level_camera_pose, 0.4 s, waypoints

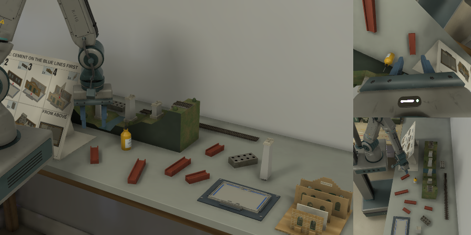R -234 673 1502, -3 99 12, -98 0 -18, 47. Camera 788, 1 40 92, 100 -2 0
R441668626497599512402500482047

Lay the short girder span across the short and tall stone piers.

R441693625497599513401499486047
